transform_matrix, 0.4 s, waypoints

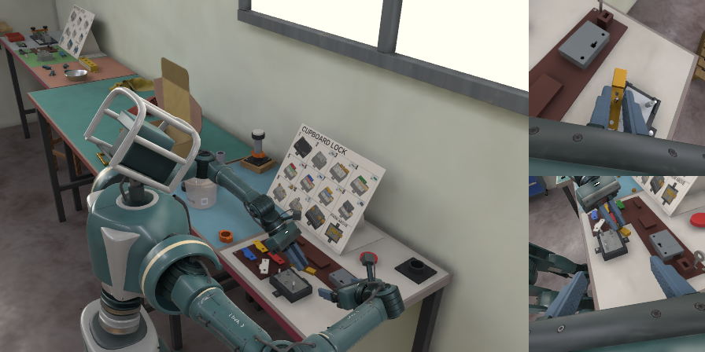R 433 -318 156, 9 86 -50, 100 -10 0, 89. L 464 -112 76, 29 -65 -71, -91 -41 0, 17. Base. Camera -264 -1075 1024, 46 75 -48, 86 -51 2
right matrix: 0.050 0.995 0.086 0.433 0.495 -0.099 0.863 -0.318 0.868 -0.001 -0.497 0.156; gripper: 0.089
left matrix: 0.293 -0.911 0.290 0.464 -0.642 -0.413 -0.646 -0.112 0.709 0.003 -0.706 0.076; gripper: 0.017
base: 0.000 0.000 0.000

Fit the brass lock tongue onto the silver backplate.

right matrix: 0.050 0.995 0.085 0.433 0.495 -0.099 0.863 -0.318 0.867 -0.001 -0.498 0.156
left matrix: 0.069 -0.995 0.068 0.442 -0.699 -0.096 -0.709 -0.127 0.712 0.001 -0.702 0.063; gripper: 0.014
